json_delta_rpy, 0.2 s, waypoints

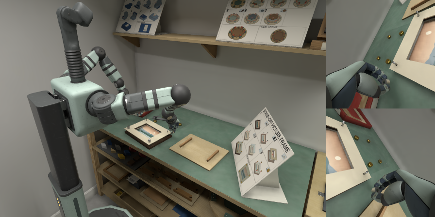R 508 -164 940, 1 1 -100, 94 34 1, 9, tips 13 27 104, 20 49 105, 5 47 105, -8 36 47. L 505 169 939, 1 1 -100, -94 33 0, 10, tips 12 -25 104, 20 -48 105, 6 -47 105, -8 -35 48. Base. Camera -276 -909 1617, 62 65 -43, 72 -69 -1

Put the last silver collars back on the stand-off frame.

{"right": {"position": {"x": 5.4, "y": 28.7, "z": 14.6}, "rotation": {"roll": -0.5, "pitch": 0.2, "yaw": 0.0}, "grip": 0.00, "thumb": {"thumb_x": 1.7, "thumb_y": 14.3, "thumb_z": -4.6}, "index": {"index_x": -1.3, "index_y": -7.3, "index_z": -2.8}, "middle": {"middle_x": 0.0, "middle_y": -5.9, "middle_z": -2.6}, "ring": {"ring_x": 0.0, "ring_y": 0.1, "ring_z": -0.1}}, "left": {"position": {"x": 7.4, "y": -28.2, "z": 17.7}, "rotation": {"roll": 0.1, "pitch": 0.0, "yaw": -0.1}, "grip": 0.00, "thumb": {"thumb_x": 1.1, "thumb_y": -13.9, "thumb_z": -4.1}, "index": {"index_x": -1.6, "index_y": 7.0, "index_z": -2.7}, "middle": {"middle_x": -0.6, "middle_y": 6.3, "middle_z": -2.9}, "ring": {"ring_x": 0.0, "ring_y": -0.7, "ring_z": -0.7}}}
